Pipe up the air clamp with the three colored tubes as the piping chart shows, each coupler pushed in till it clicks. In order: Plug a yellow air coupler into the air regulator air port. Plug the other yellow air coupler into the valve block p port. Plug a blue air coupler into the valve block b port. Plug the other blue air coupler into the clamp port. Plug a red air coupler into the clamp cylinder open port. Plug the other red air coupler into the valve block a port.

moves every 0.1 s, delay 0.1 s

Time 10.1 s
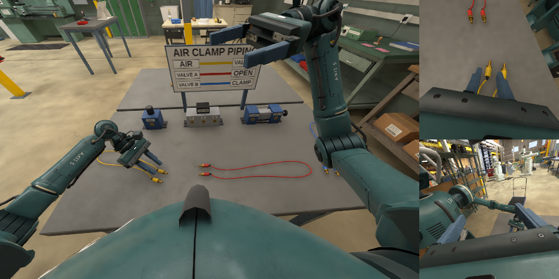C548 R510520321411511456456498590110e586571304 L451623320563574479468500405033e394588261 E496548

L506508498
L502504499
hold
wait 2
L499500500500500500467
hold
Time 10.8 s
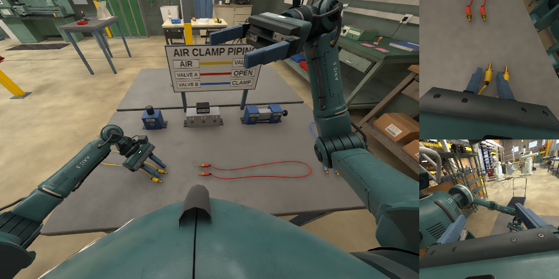C548 R510520321411511456456498590110e586571304 L455627319563574479468500405033e396590260 E496548

hold
hold
hold
hold
L500495501
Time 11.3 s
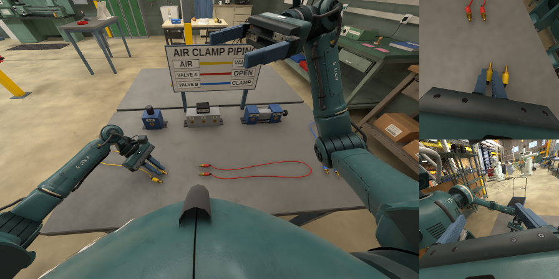C548 R510520321411511456456498590110e586571304 L454627319563574479468500405013e396590260 E496548

L500487501500499500500
L499480504500495500500
L497477508500488500500
L495479514500482499500
L493486518500477499500
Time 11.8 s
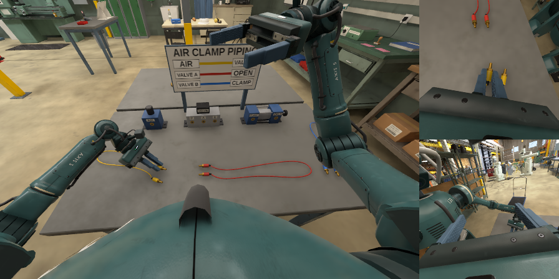C548 R510520321411511456456498590110e586571304 L454620321565575484476500403013e394588260 E496548

L492492520500475499500
L492497521500474500500e497503487
L491499521500473500500
L492500520500473499500
L490500521500473500500
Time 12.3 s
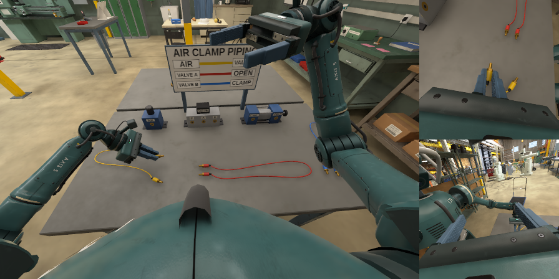C548 R510520321411511456456498590110e586571304 L450616331566574513520500402013e391588254 E496548

L490500521500474500500
L490500520500474500500
L489501520500474500500
L489500520500474499500
L488500520500473499500e510510498
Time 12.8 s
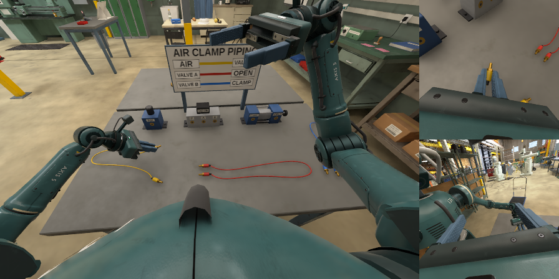C548 R510520321411511456456498590110e586571304 L444616342552575542563500422013e391589249 E496548

L488501519500473500500e513512500
L488501519500473500500e514513503
L487500519500473500500e516513506
L487499519500473500500
L487500521500474500500
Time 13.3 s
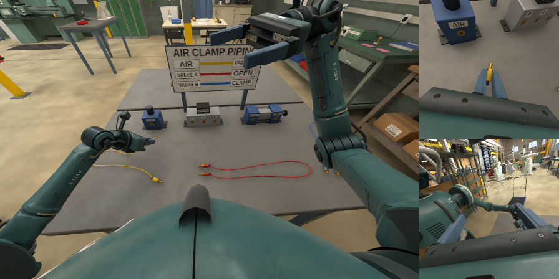C548 R510521321411511456456498590110e586572304 L439617351530574560590499456013e397595250 E496548

L487501523500474500500
L488502526500477500500
L490502528500481500500
L493503526500488500500
L496502519
